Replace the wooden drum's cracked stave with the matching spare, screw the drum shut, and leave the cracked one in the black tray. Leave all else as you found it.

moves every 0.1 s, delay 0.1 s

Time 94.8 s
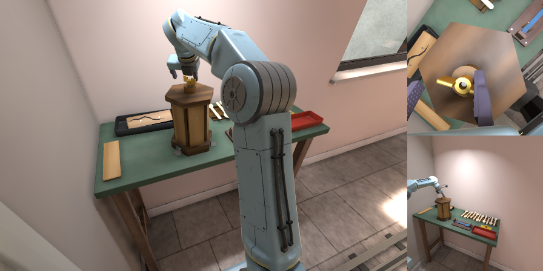C538 R494566416514586548596500472072e523534320 E479538

R474500488499499500500
R472500501
R477501515
R484501523500499500500
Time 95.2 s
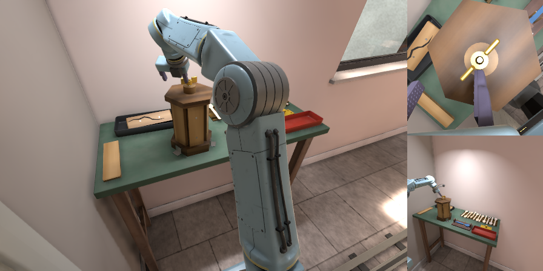C538 R484566413514587548596500472072e519534319 E479538

R499501527
R513501525
R524500515501499500500
R528500504
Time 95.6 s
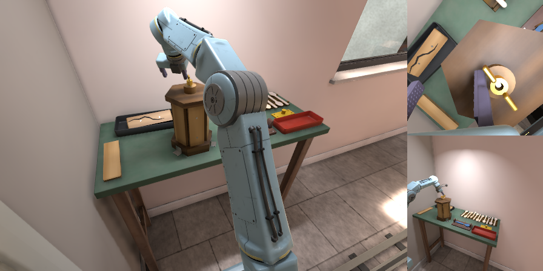C538 R485566423513587548596500473072e515541328 E479538

R525499489500499500500
R518500479500499500500
R504500473
R491500473
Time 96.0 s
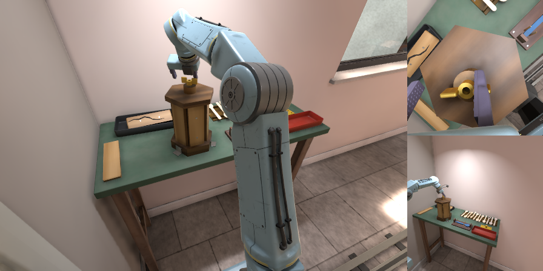C538 R494566418513587549597500475072e522536322 E479538

R480500482500499500500
R473500492
R474501506499499500500
R477501517
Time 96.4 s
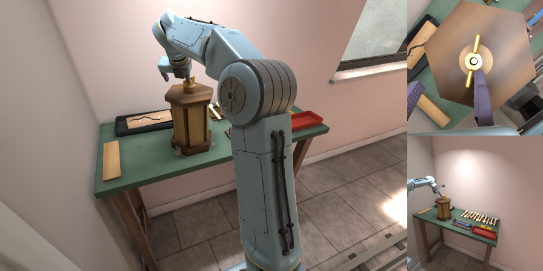C538 R485566412513586549597500475072e521533317 E479538

R489501525500499500500
R504501528
R518501522
R526501513500499500500
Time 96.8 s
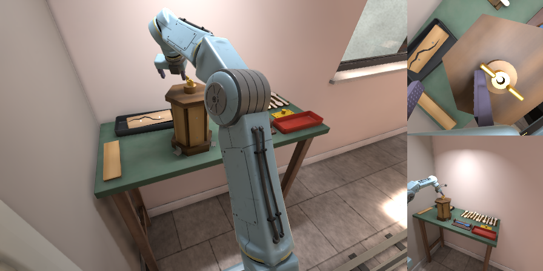C538 R483566422512587548597500476072e516540327 E479538

R526500497e521491492
R523499486501499500500
R514500477
R501500472500499500500
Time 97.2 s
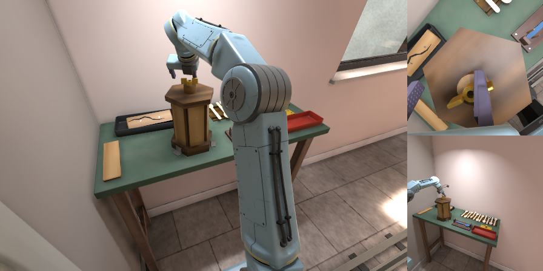C538 R493566420511586549598500478072e523537324 E479538

R486501476
R477500484
R473500497499499500500
R474500509
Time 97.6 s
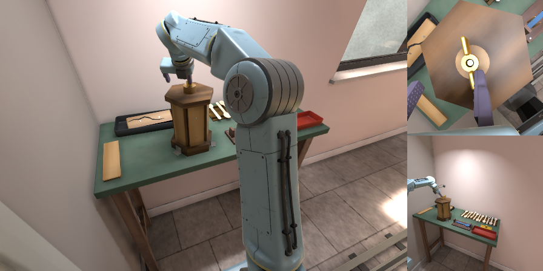C538 R487567412511586549598500479072e523532317 E479538

R481500518
R491501523
R501501521501499501500
R505500516501498500493
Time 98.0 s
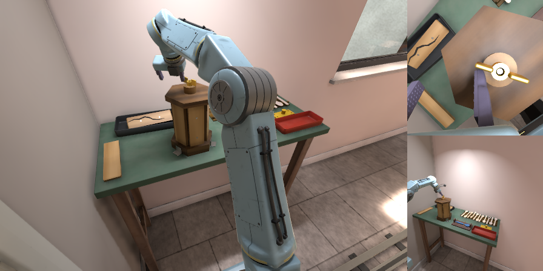C538 R481567419510587548598500479072e517538325 E479538

R505494508500499500500
R503489501500499500484
R506488496500497500500
R513489493500494500487
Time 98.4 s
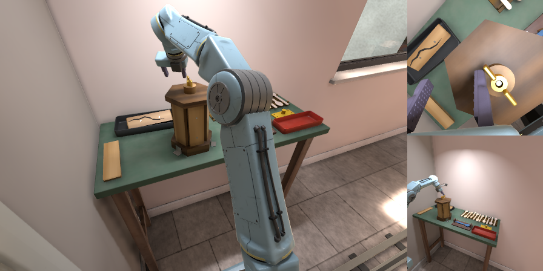C538 R483564421509587549598500482055e517540328 E479538

R520494492500490500500
R522500491500489500488
R516508493500492500500
R508514497500496500500
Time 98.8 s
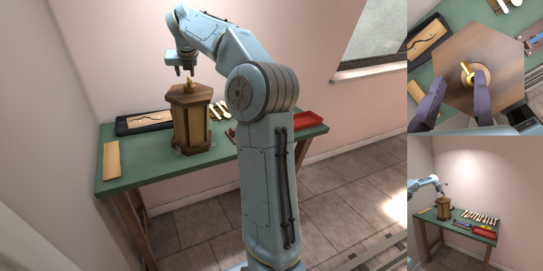C538 R491562418503587550600500495036e525535322 E479538

R503516499
R501512499
R500506499
hold
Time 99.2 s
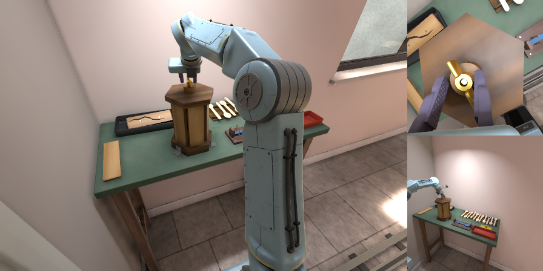C538 R492568417502587550600500498036e528534320 E479538

hold
R498502501
R496503501500499501464
hold
R499501500500500500500
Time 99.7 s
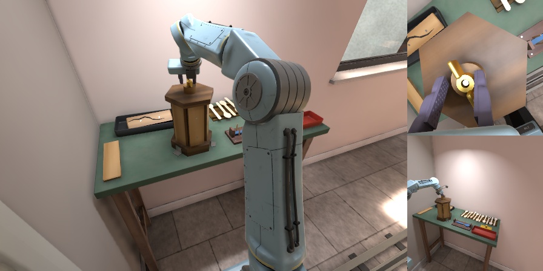C538 R492569417501587550600500498034e528534320 E479538

hold
hold
R501501500
hold
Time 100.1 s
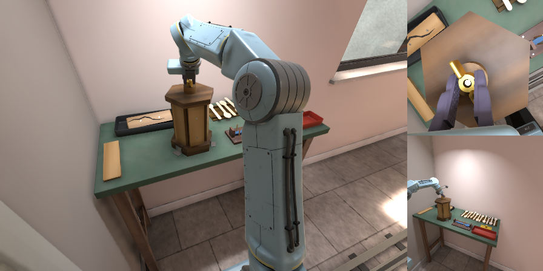C538 R491569417501587550600500498019e528534320 E479538

hold
R501501500500504500500
R501501499500508500500
R501501499500511500500
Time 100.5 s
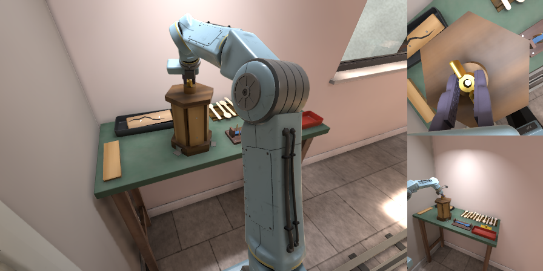C538 R491569417502587550600500494019e527534320 E479538

R501501499500513500500
R501501499500513500500
R501501499500514500500
R501501498500514500500
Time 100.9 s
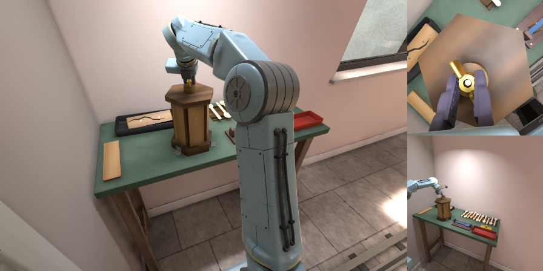C538 R491569417511587549597500477019e524534321 E479538

R500501498500514500500
R500501498500514500500
R500501498500514500500
R500501499500511500500
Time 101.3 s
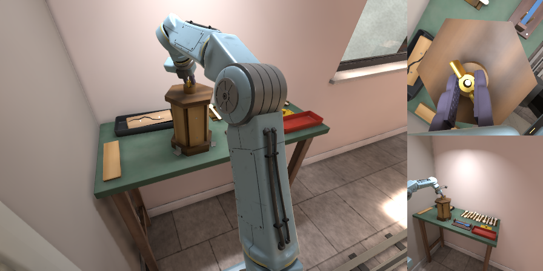C538 R491569416521587545591500458019e520536322 E479538

R500501499500507500500
R500501499500506500500
R500501499500506500500
R499501499500506500500
